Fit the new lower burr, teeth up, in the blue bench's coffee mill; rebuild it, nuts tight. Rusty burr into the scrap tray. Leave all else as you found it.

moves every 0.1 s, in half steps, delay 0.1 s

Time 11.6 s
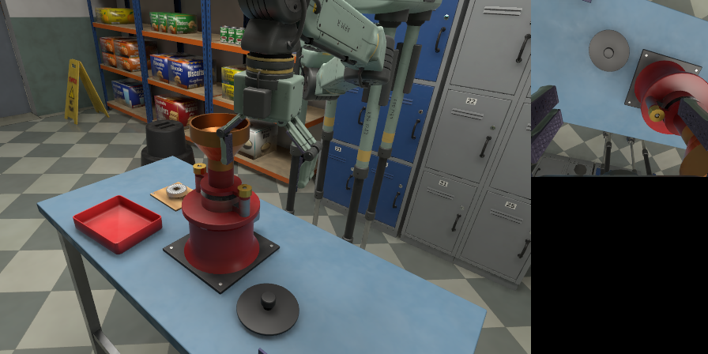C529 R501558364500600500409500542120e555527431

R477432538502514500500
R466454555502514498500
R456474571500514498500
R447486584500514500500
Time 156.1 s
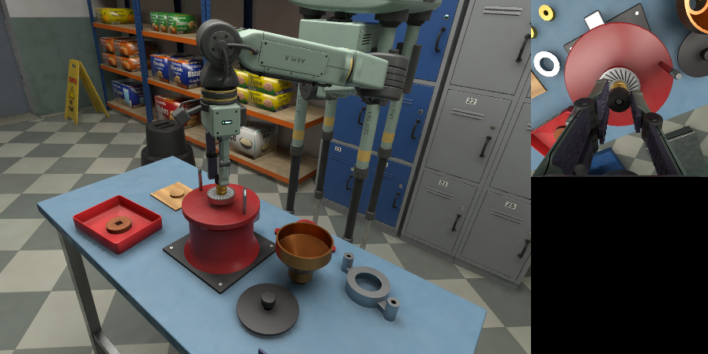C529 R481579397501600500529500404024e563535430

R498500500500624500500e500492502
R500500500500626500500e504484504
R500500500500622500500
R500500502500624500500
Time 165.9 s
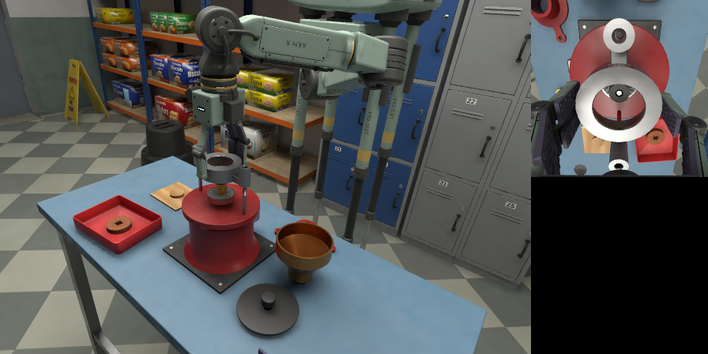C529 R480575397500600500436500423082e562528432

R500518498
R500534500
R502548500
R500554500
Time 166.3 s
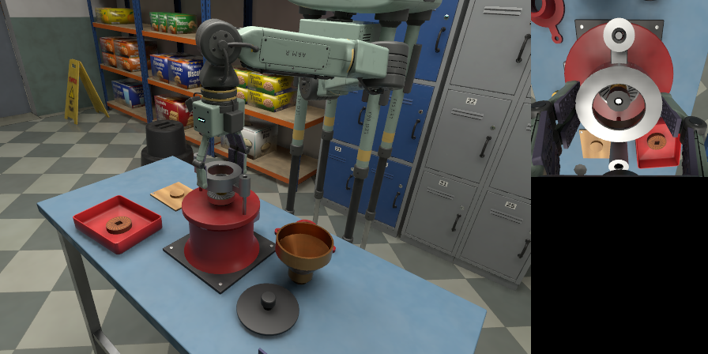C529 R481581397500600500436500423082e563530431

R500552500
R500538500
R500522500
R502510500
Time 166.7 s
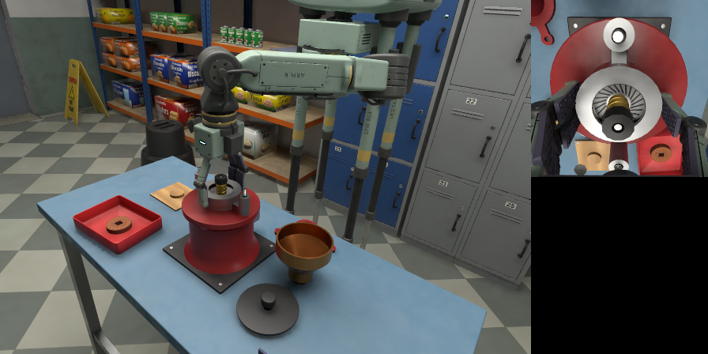C529 R480590397500600500436500423082e564535430

hold
R500500500500500500500
hold
R500502500500500500510
R500502500500500500508
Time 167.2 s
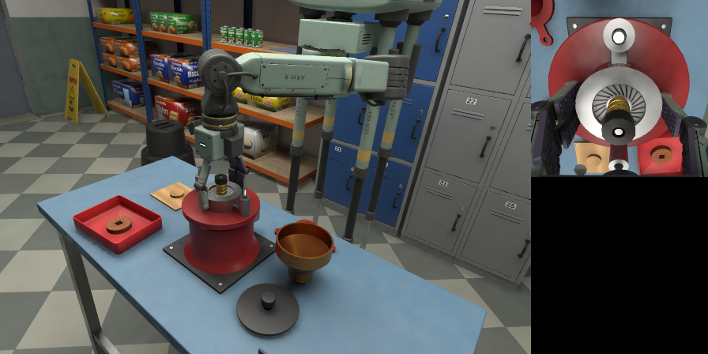C529 R481591397500600500436500423082e564535430

hold
hold
R500496500
R500486500
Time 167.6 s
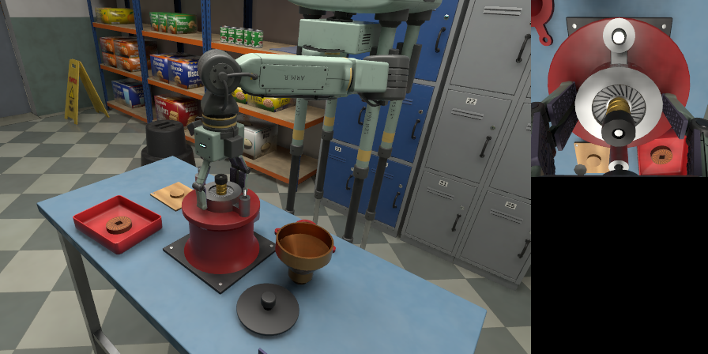C529 R481591397500600500436500423090e564536430

R500474500
R500454500
R500436500
R500414502500496500500
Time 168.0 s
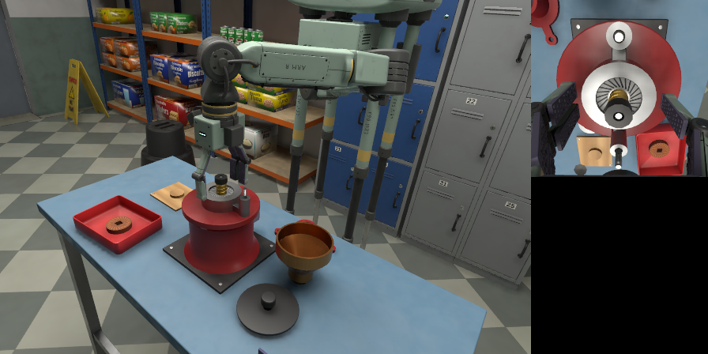C529 R481584397500600500436500423090e564533431

R500398502500490500480
R495408508500490500500
R493432513500492500500
R485474533500492500500
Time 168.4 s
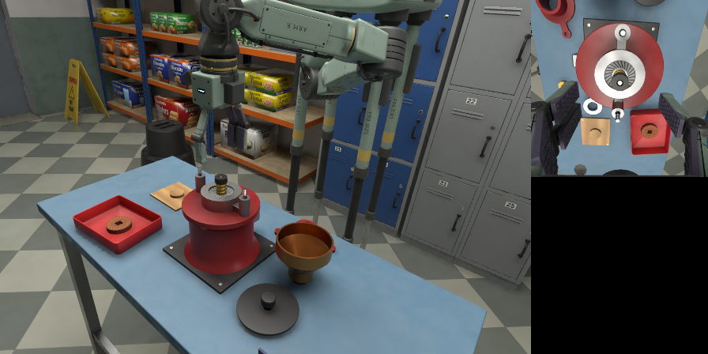C529 R480565398500600500440500420083e561524433

R478508554500492500500
R470534574500490500500
R465548586500488500500
R463564587502488500500e492504497
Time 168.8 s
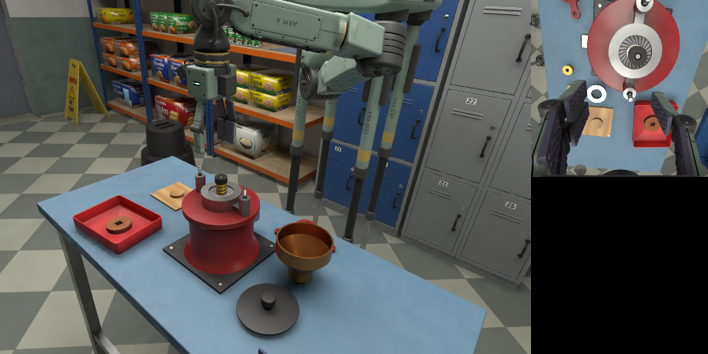C529 R475567410500600499446499416070e561522434

R466574580502488500500
R473588568502488500500
R478596554500488500500
R483604541500488500500
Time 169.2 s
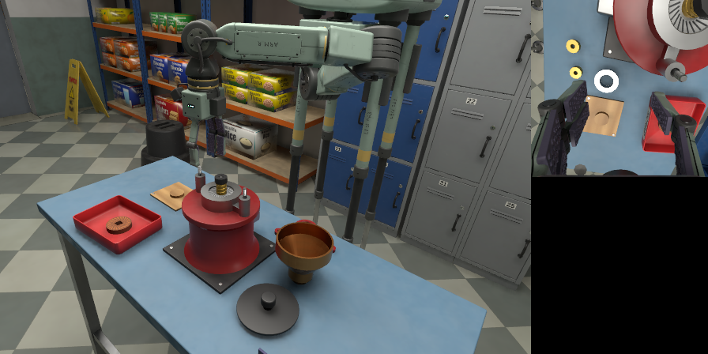C529 R469581424500600500452500412070e559524433

R485606533502488500500
R488608529502488502500
R490604525500488502500
R492584521500490500500
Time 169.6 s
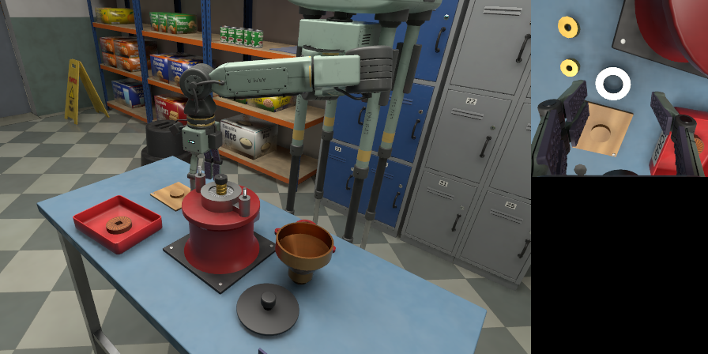C529 R466604432500600500461500408070e555532430

R495558516500494500500
R497530508
hold
hold
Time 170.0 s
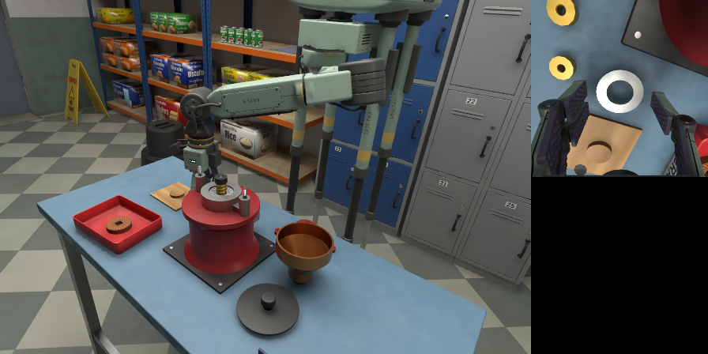C529 R464617435500600500465500406070e552538428

hold
hold
R500514500
R500526500
R500526500
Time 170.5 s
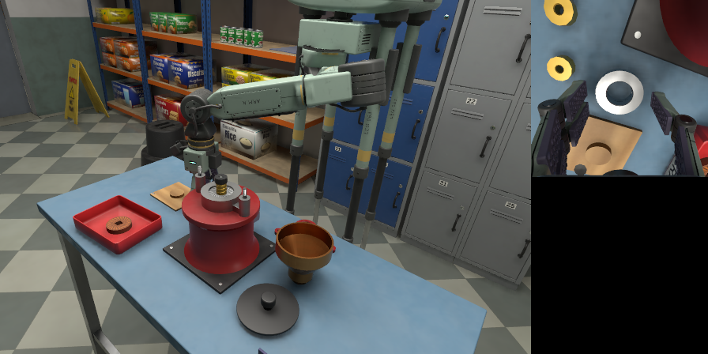C529 R464619435500600500465500406070e552538428

R500518500
R500510500
hold
hold
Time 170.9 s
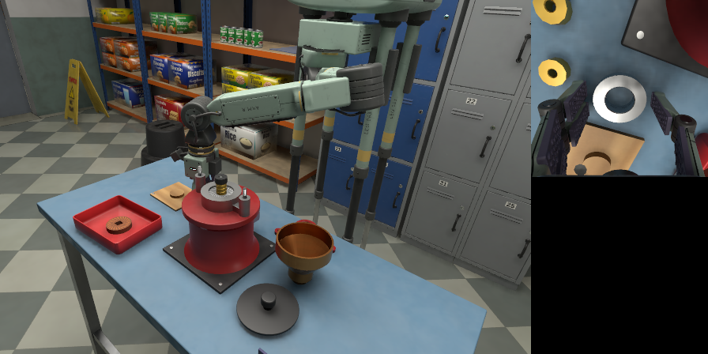C529 R464622435500600500465500406070e552540427

R500500500500500500460
R500500500500500500460
R500500500500500500460
R500500500500500500460
R500500500500500500460
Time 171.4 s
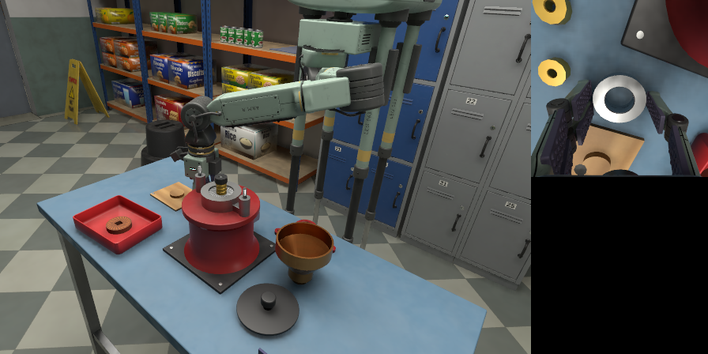C529 R464622435500600500465500406057e552540427

R500500500500500500490
R500500500500500500490
R500500500500500500490
hold
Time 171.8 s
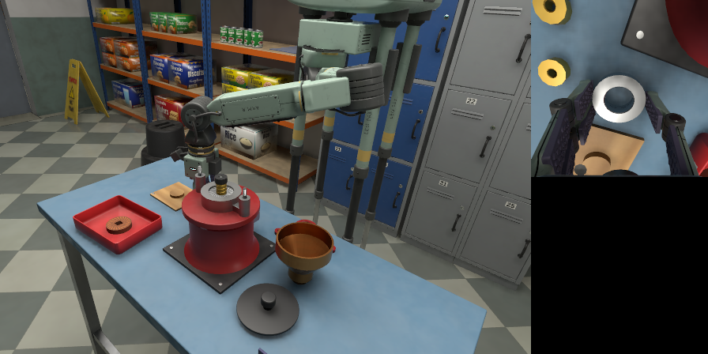C529 R464622435500600500465500406056e552540427

hold
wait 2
R500488500
R500470498
R502440494500504500500
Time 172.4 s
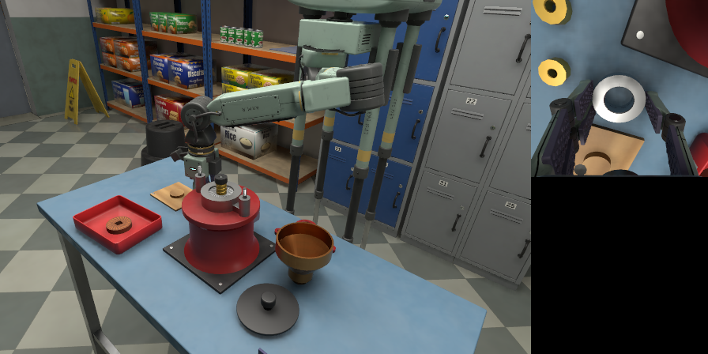C529 R464622435500600500465500406056e552540427

R507418489500510500500
R507402483500512500500
R510398479500512500500
R510398477500514500500
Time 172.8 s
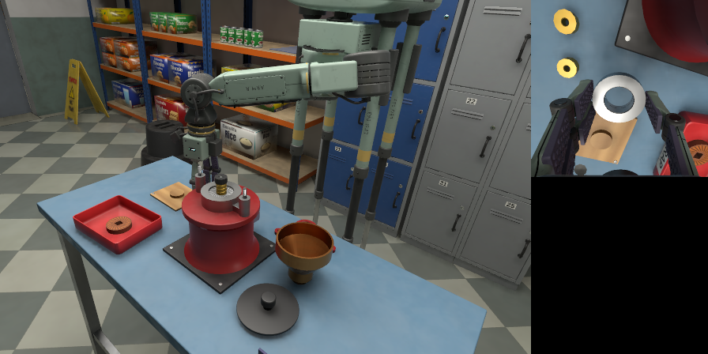C529 R465606433500600500460500408056e555533429

R510402475500514500500
R510400473500514498500e508486507
R512404471500512498500e504502500
R515420463500512500500
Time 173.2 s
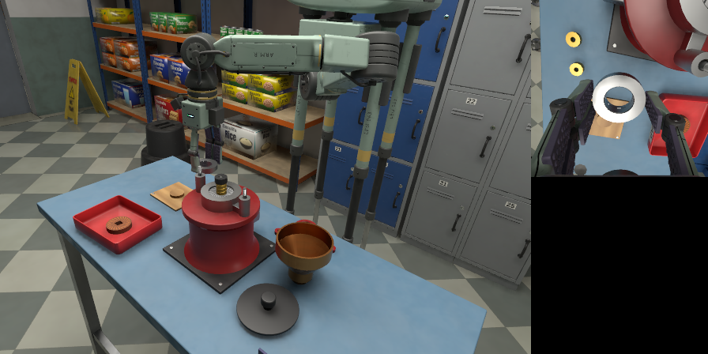C529 R467585428500600500451500413056e558526432

R520438451500512500500
R527466434500512500500
R534486418498512500500
R539500409498512500500
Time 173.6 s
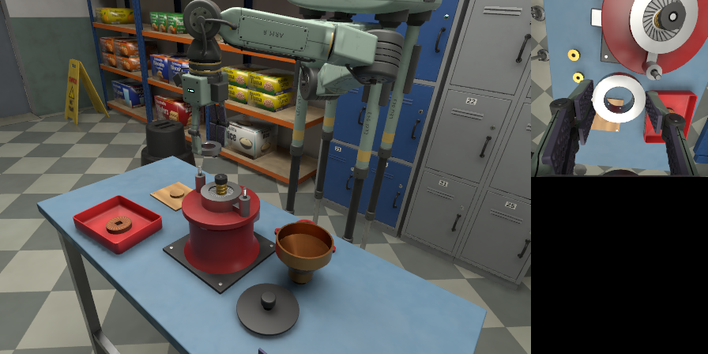C529 R472572418500600500444500417056e560526432

R537502411498512500500e510502501
R530506428500510500500e506498500
R520506451500506500500
R510504477498504500500
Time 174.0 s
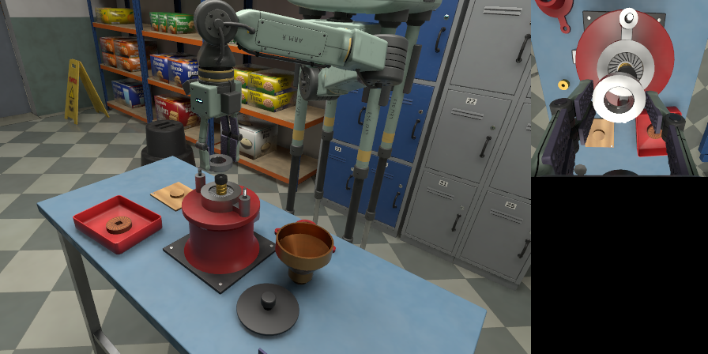C529 R479572400500600500437500422056e562527432

hold
R500500500
hold
R500500500
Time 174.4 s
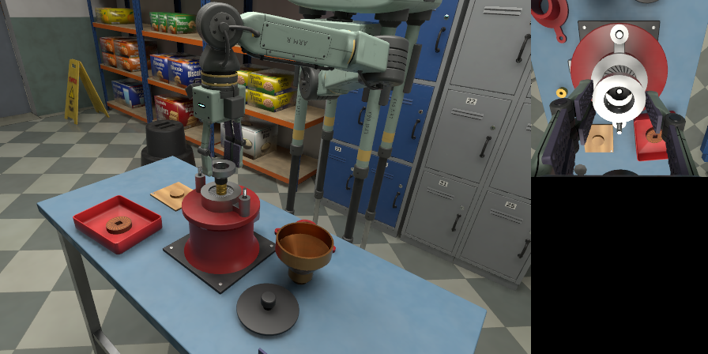C529 R481573397500600500435499424056e563528432

R500504500
R500508500
R498514500
R498518500
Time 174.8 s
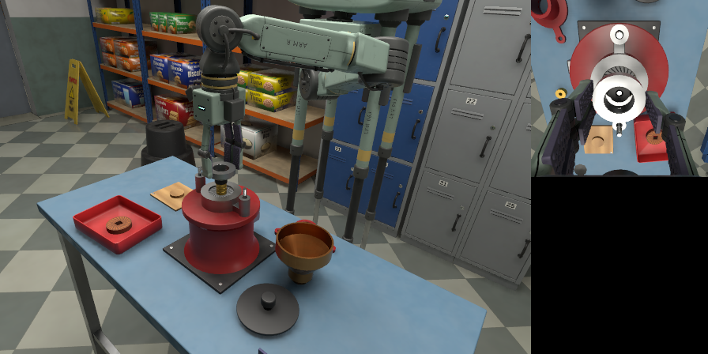C529 R481574397500600500435500424056e563528432

R500528500
R500536500
R500534500
R500524500
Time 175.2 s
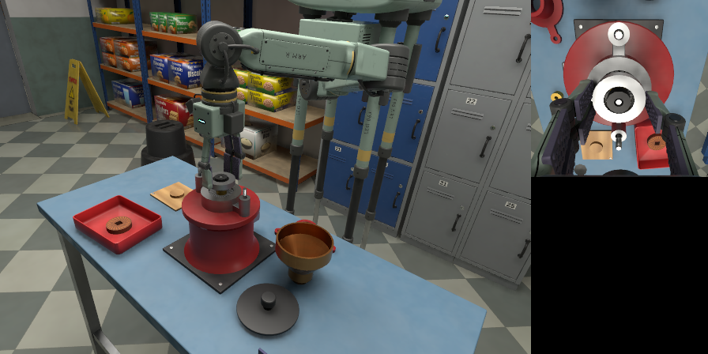C529 R480581397500600500436500424056e563531431

R500516500
R502510500
R502506500
hold
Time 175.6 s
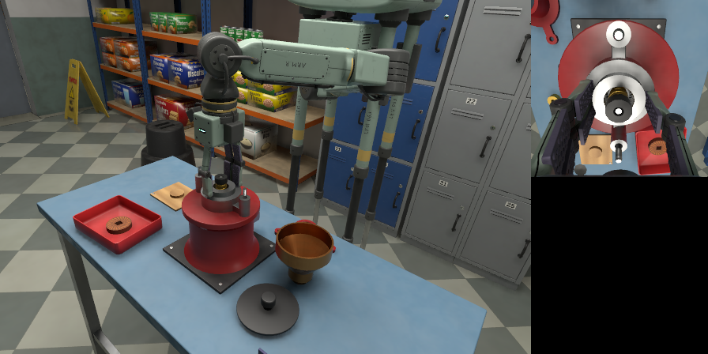C529 R481584397500600500436499424056e564533431

hold
R500502500500500498510
R500502500500500498508
R500502500500500500500
hold
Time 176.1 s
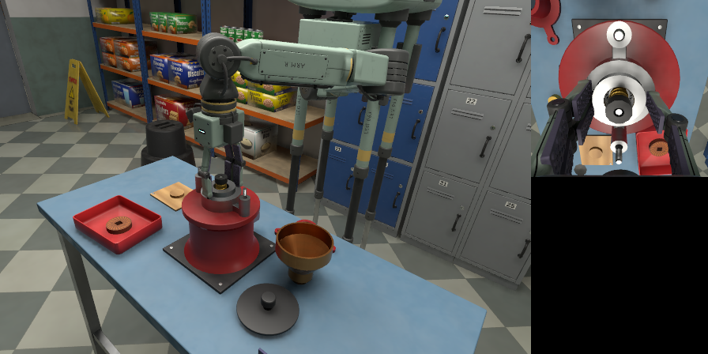C529 R481585397501600500436500424063e563533431

R500492500500500500504
R500480500
R498466502
R498452502
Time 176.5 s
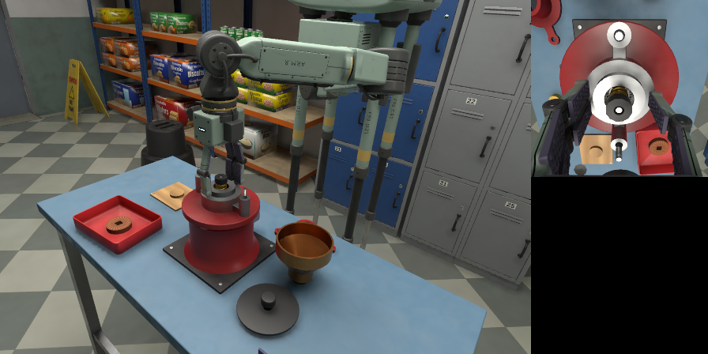C529 R481583397501600500436500424068e563532431

R512450503500488500500
R538462507500466500500
R565478511500442500500
R589494517500426500500
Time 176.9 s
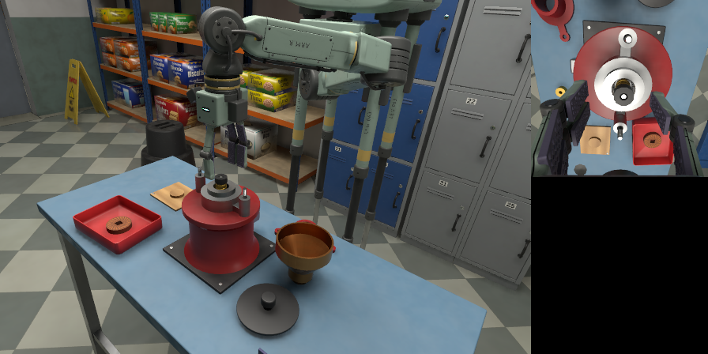C529 R484574398500600500444500417068e565527433

R595506519500426500500
R585510519502434500500
R569520515502442500500
R567540513500438500500
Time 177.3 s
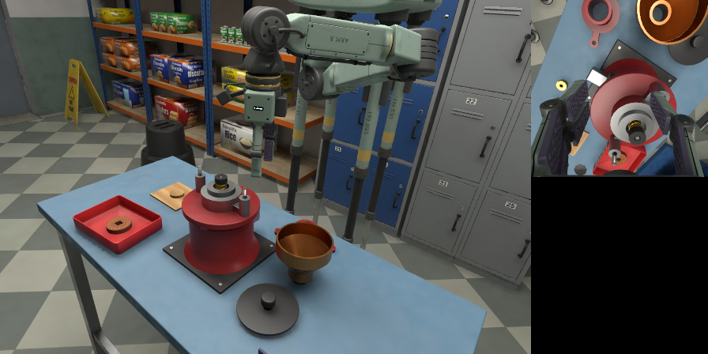C529 R502574402500600500491500400068e582524440

R569558513500430500500e562526527
R575568514502422500500e568542527
R573576514502418500500e564536531
R567580513500418500500
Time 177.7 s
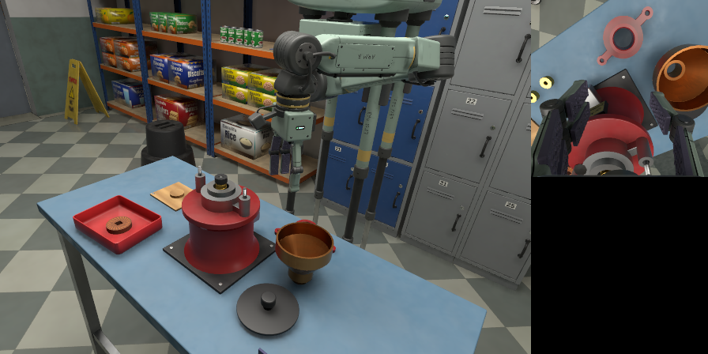C529 R516585405500600500541500409068e596528447

R555588512500418500500
R535590509500424500500
R516576503500444500500
R506552500500470500500
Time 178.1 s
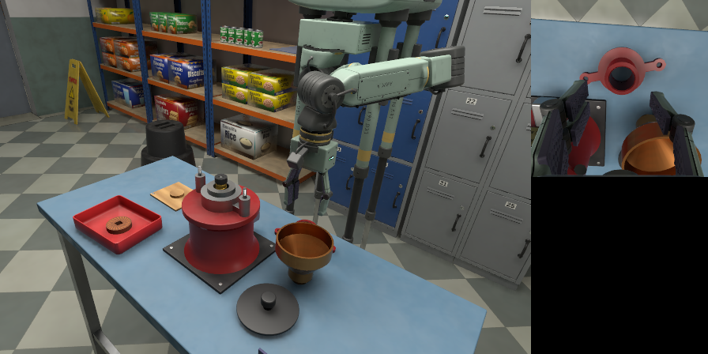C529 R528603407500600500584500446068e605533453

R502524500
R500508502
hold
hold
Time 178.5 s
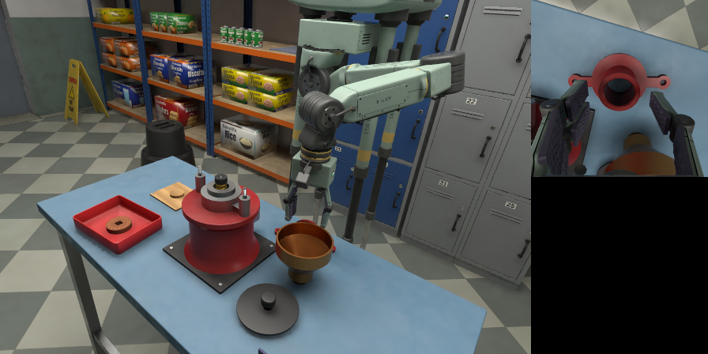C529 R529610407500600500590500457068e606535452

hold
R500522498
R500542498500500498460
R500546500502500498460
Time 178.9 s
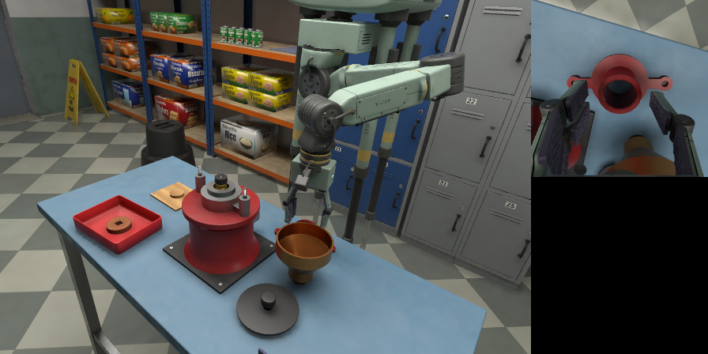C529 R529611407500600500590500457068e606536452

R500532500500500500460
R500518500500500502460
R500506500500500500460
R500502500500500500490
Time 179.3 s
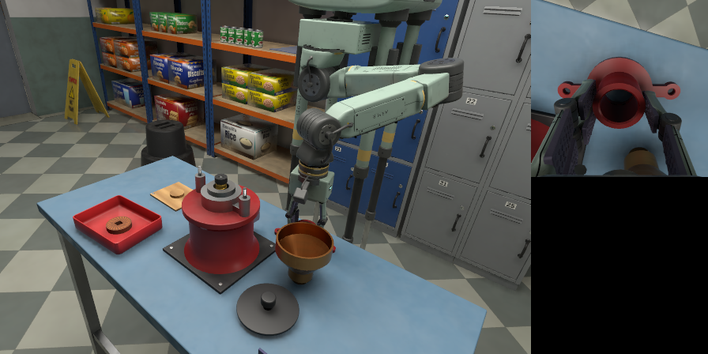C529 R529618407500600500590500457051e606539451

R500502500500500500490
R500502500500500500490
hold
hold
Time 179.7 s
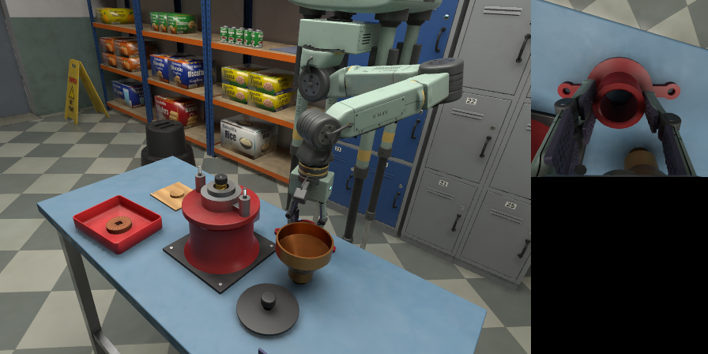C529 R529618407500600500590500457050e606539451

R500496500
R500482500
R496452500500504500500
R492424499500506500500
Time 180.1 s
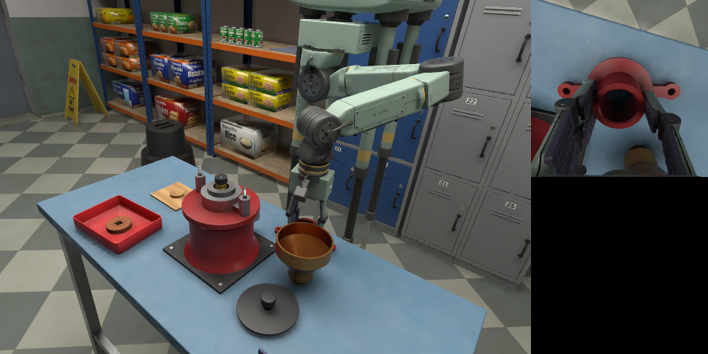C529 R529616407500600500590500457050e606539451

R490404497500508500500
R484396497500510500500
R476394496500510500500
R466402493500510500500e471470490
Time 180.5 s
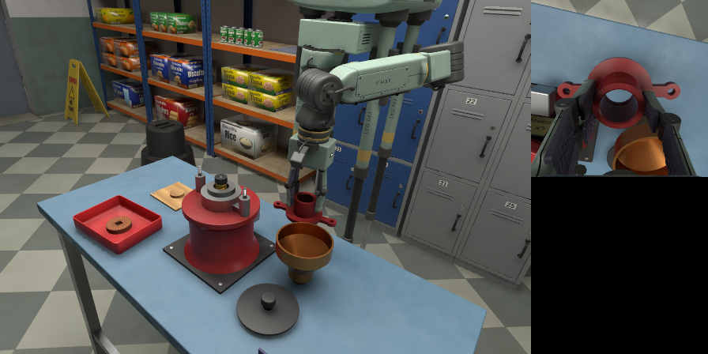C529 R526596406500600500587500451050e604530452

R449412488500510500500e460498469
R433424485500510500500e443500457
R421432484500508500500e429486456
R417434484500510500500
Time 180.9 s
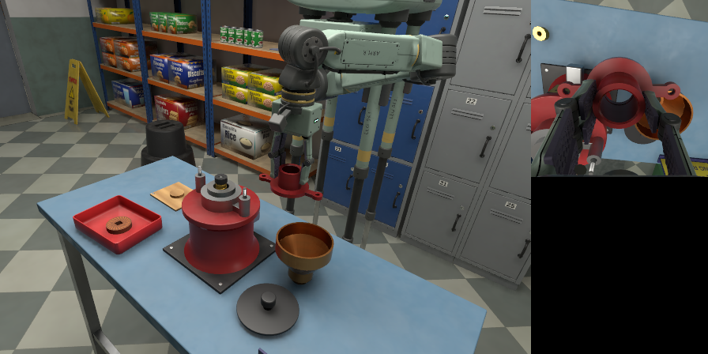C529 R517580404500600500584500446050e596527447

R411444483500510500500
R405458481500510500500
R403476478498510500500
R403490480498508500500
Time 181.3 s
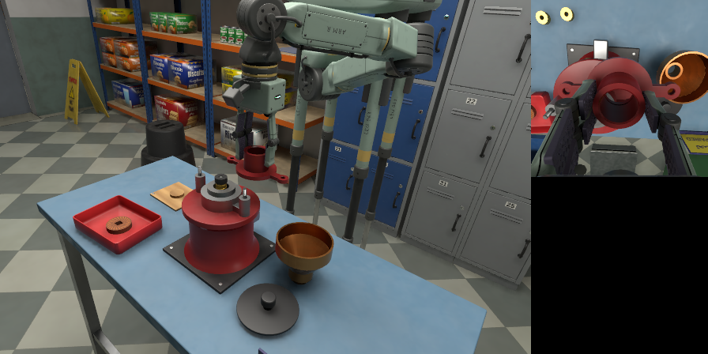C529 R498569401501600501580500440050e578522439

R421502484498506500500
R445508488498506502500
R474506494
hold
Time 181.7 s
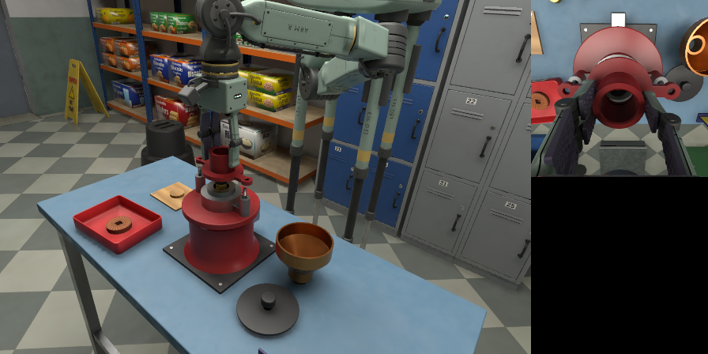C529 R481569397501600500576500436050e562522434

hold
hold
R502504500
R502510500
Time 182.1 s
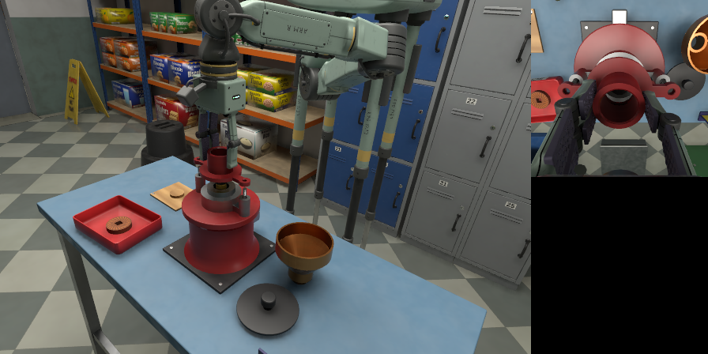C529 R481569397500600500576500436050e562523434

R500518500
R500524500
R500528500
R500526500
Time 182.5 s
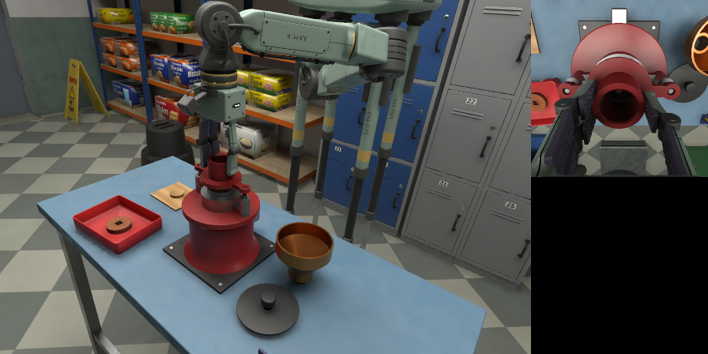C529 R481573397500600500577500436050e562524434

R500516500
hold
hold
R500500500500500500510
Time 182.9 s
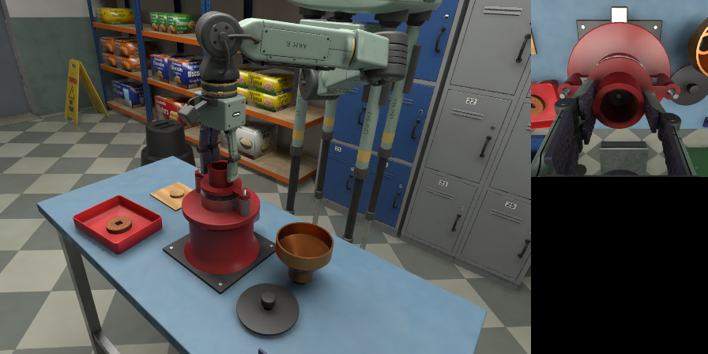C529 R481576397500600500577500436050e563526433

R500500500500500500507
hold
hold
R500496500
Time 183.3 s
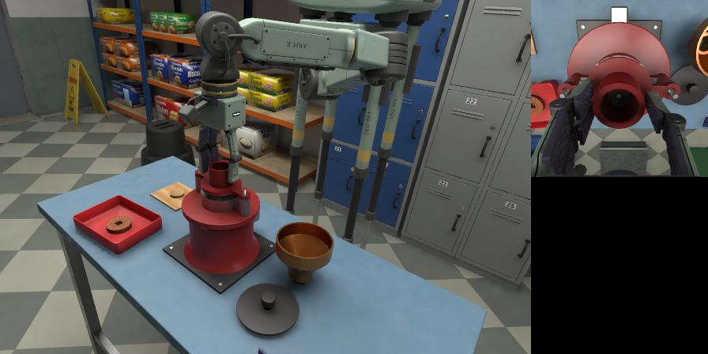C529 R481576397500600500577500436057e563526433

R500470500
R500444504500498500500
R498444526500486500500
R496462550500474500480
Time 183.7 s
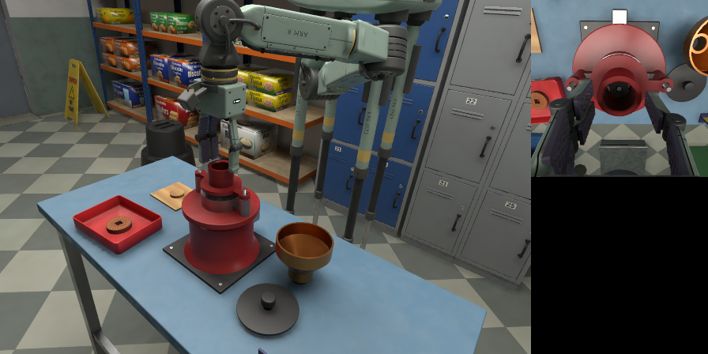C529 R481569398500600500578500437057e562523434

R496488574500464500500e517488509
R495506586502460500500e522506502
R496520578502464500500e518508499
R497532562502468500500e514508499
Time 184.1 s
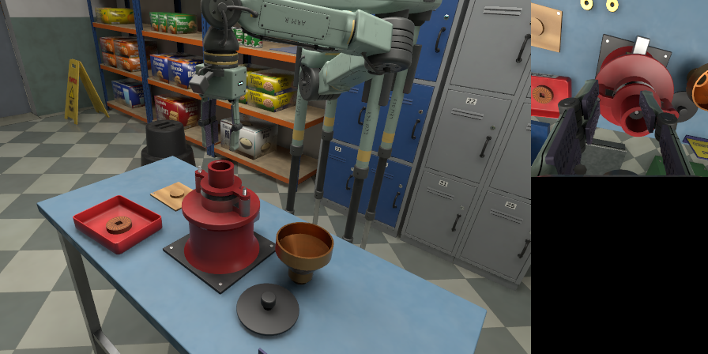C529 R480567413500600500591500459041e565520436

R497554558502464500500e511532489
R495574560502458500500e509540487
R495584564500454500500e507530490
R497588568500452500500e504514496
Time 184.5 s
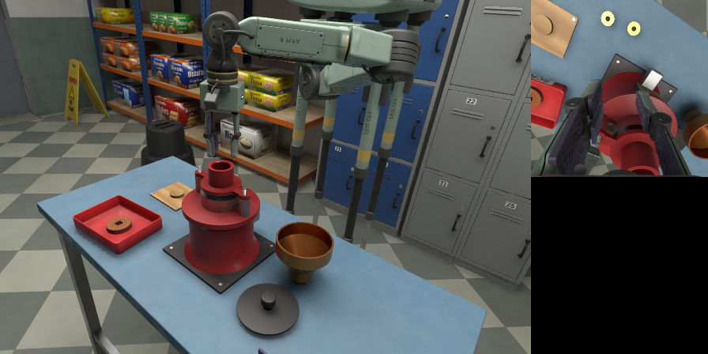C529 R479579426500600500599500485037e568525435

R497586566502452500500e498510496
R497588562502452500500e492512493
R495590560502452500500
R495592560500452500500
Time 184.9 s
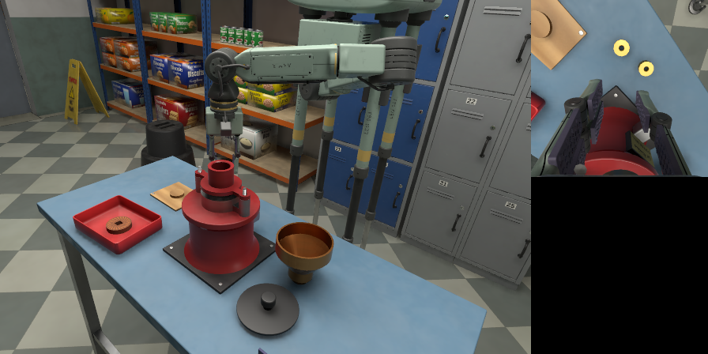C529 R478598439500600500598500520037e568528434

R498584548500456500500
R499576536500462502500
R499550518502478502500
R500524506
